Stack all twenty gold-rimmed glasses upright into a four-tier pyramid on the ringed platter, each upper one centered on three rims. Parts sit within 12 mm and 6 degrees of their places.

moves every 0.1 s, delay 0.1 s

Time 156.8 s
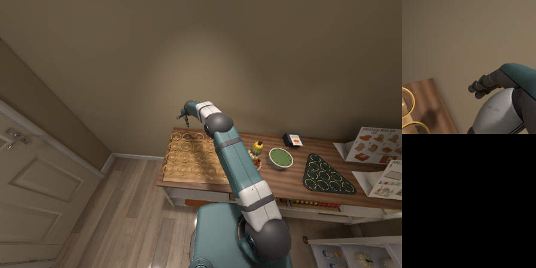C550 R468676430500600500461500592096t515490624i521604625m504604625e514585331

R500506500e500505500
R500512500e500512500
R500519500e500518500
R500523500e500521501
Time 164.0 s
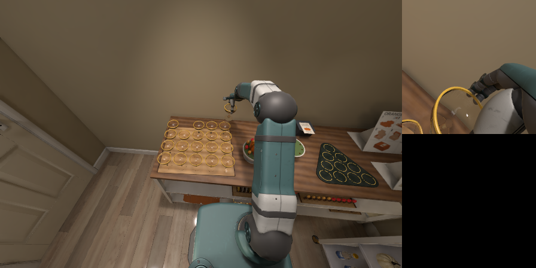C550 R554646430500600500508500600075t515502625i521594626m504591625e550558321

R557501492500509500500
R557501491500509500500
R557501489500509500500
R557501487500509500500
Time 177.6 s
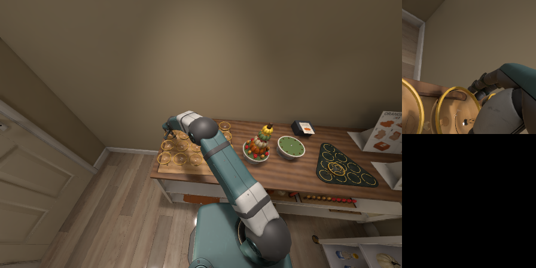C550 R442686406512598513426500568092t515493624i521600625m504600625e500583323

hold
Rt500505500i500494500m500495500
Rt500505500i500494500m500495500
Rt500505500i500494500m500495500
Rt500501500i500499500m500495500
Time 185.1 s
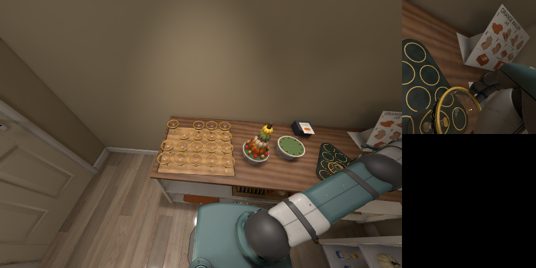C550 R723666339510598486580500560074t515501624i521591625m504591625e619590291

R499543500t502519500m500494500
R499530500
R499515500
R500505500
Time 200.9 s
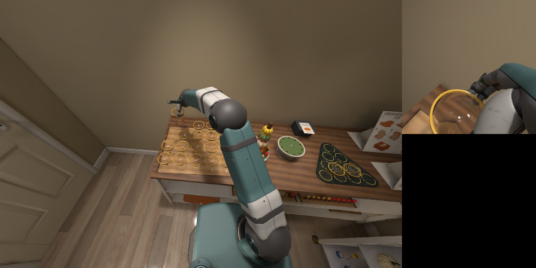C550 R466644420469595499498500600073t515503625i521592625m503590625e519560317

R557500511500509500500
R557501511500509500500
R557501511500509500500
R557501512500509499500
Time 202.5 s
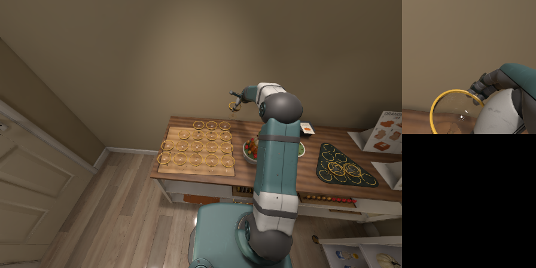C550 R563646435473595515551501586073t515503625i521592625m503590625e554560322

R558501496501509500500
R558501494501509499500
R558501492500509499500
R558501490500509500500
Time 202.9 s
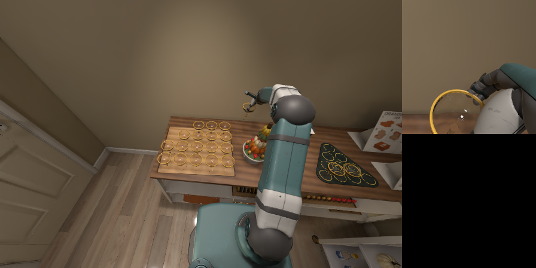C550 R588647434476595519562500578073t515503625i521592625m503590625e563562321

R557501488500509500500
R556501486500509500500
R556501484500509500500
R556501481500508499500
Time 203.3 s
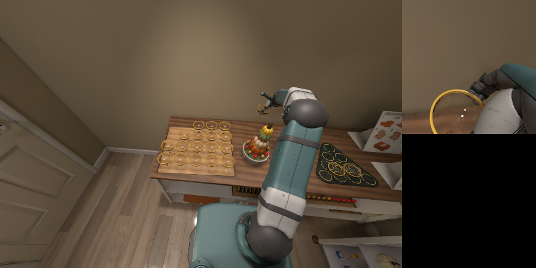C550 R612648429478595522572500569073t515503625i521592625m503590625e572564320

R555500479500508499500
R553501477500509500500
R553501476500509500500
R552501474500509500500
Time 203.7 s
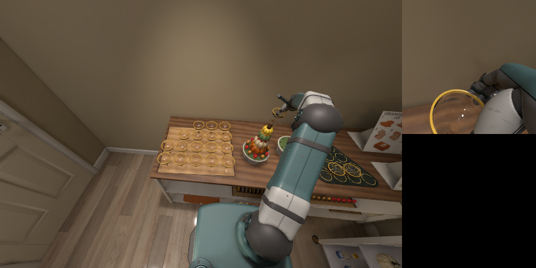C550 R635648420481595525581500559073t515503625i521592625m503590625e581565317

R551501471500509500500
R549500469500509500500
R548500467500508499500
R547501465500508499500
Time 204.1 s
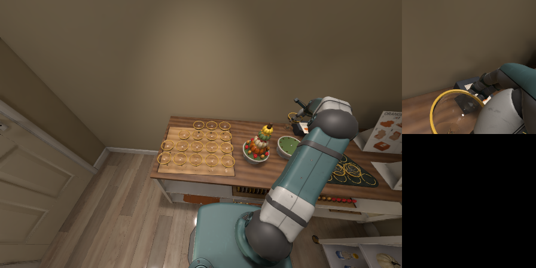C550 R656649407485595527588500548073t515503625i521592625m503590625e589567312

R546501464500509500500
R545501462500509500500
R543501461500509500500
R543501461500509500500
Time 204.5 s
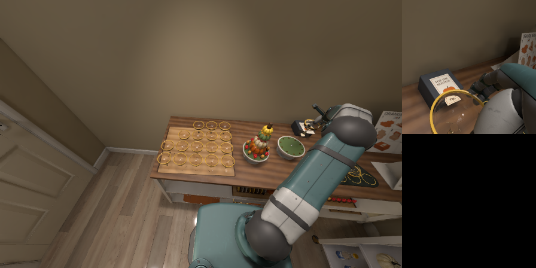C550 R675649392489595529593500536073t515503625i521592625m503590625e596568306

R543501461500508500500
R543501460500508499500
R542503460500508500500
R541508461500508500500
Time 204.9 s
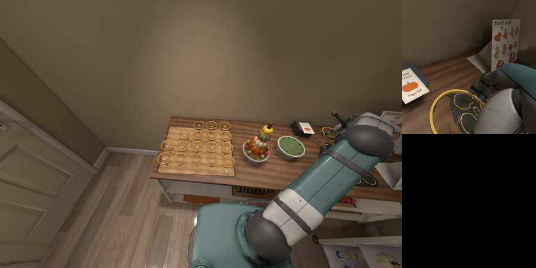C550 R694650376492595530597500524073t515503625i521592625m503590625e604571301

R540516463500508500500t502519499m501494500
R536527467500507500500
R531537472500506500500
R522546479500504499500
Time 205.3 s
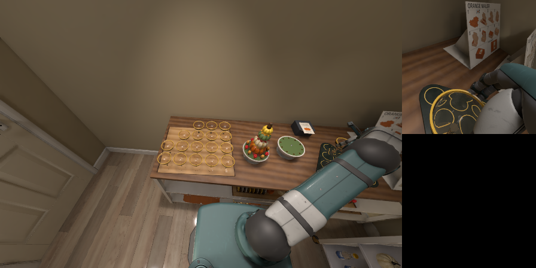C550 R709661362495595530599501513073t515503624i521592625m504590625e612581297

R514549486500502499500
R508541492
R503529496500501500500
R501515498
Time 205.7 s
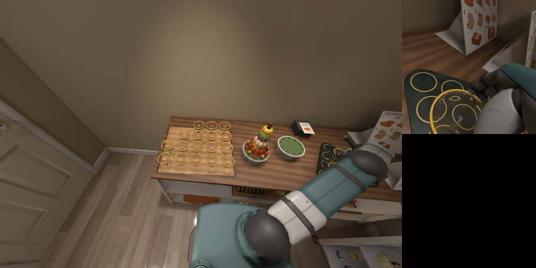C550 R713679358496595530599501511073t515503624i521592625m504590625e617593297

R500505499
hold
hold
R500505500
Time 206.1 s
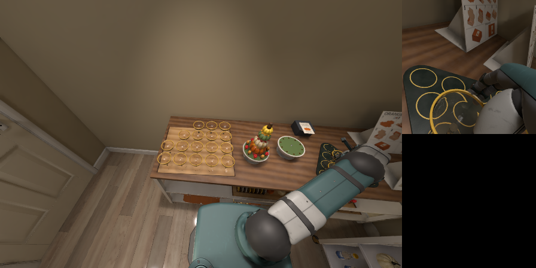C550 R714681358496595531599500511073t515503624i521592625m504590625e617593297

R500511500
R499514500
R499511500
R500507500
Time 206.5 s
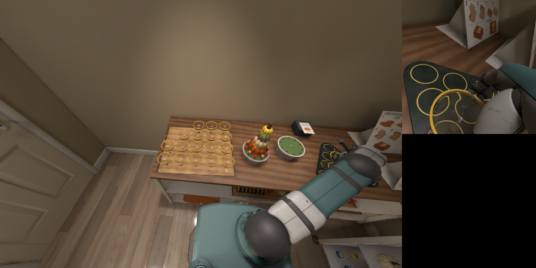C550 R713686358496595530599500511073t515503624i521592625m504590625e618597297

R500502500
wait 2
Rt500514500i499491500m501496500
Rt500505500i500497500m500499500
Rt500499500i500501500m500501500
Rt500497500i500503500m500503500
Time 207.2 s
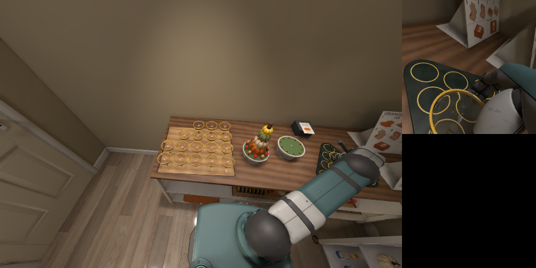C550 R714686358496595530599500511076t516501624i521593625m504590625e618597297

Rt500495500i500505500m500505500
Rt500491500i500507501m500510500
Rt500493500i500506500
Rt500497500
hold
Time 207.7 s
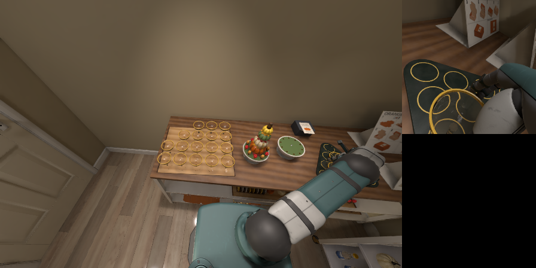C550 R713686358496595530599500511093t516492624i521601626m504600625e618597297

hold
R500486501t499500500
R498470502
R494456506500499500500
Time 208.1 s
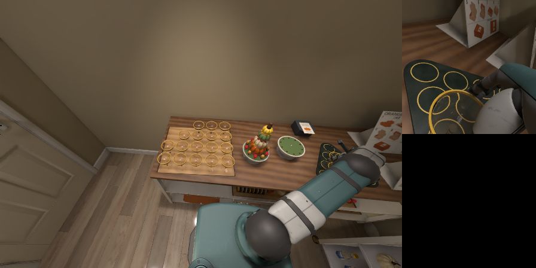C550 R713682358496595531599500511091t515493624i521596627m504601625e617593297

R489450511500498500500
R482452518500496500500
R476458525500495500500
R470468532500494500500
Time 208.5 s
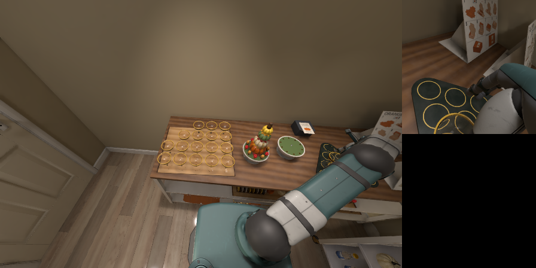C550 R708662364496595531599500515091t515493624i521596627m504601625e611579298

R465478537500493500500
R461488540500492500500
R460495542500492501500
R460499542500492501500
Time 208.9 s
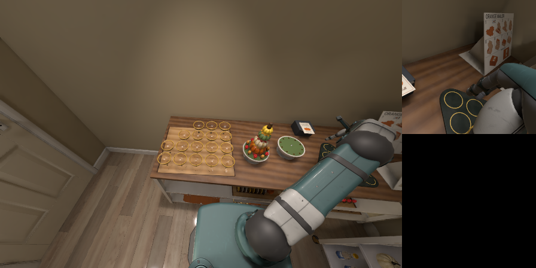C550 R692654379492595530597500526091t515493624i521596627m504601625e603573304

R460500542501492500500
R459499542501492500500
R459499543500492500500
R459500542500492500500
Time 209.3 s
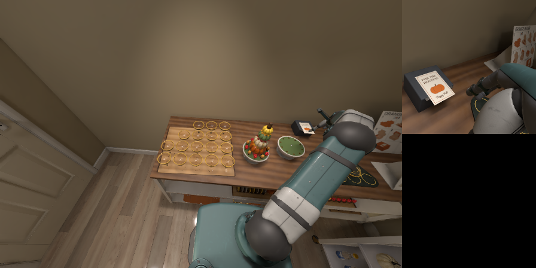C550 R673654399488595529592500539091t515493624i521596627m504601625e597572310

R459501541500492500500
R457500540500492500500
R456500539500492500500
R454500537501492500500
